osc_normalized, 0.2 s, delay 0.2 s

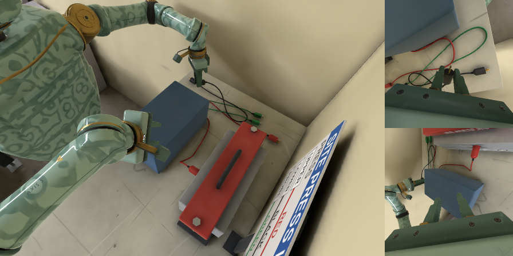R 477 3 256, 4 62 -78, 22 -77 -60, 38. L 450 382 96, 14 -13 -98, -62 76 -19, 22. Base. Camera 672 -232 742, -19 51 -84, 91 40 3

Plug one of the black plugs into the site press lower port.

[0.027, 0.104, 0.008, 0.076, 0.004, 0.025, 0.30, 0.125, -0.063, 0.072, -0.094, 0.074, 0.356, 0.99, 0.000, 0.000, 0.000]
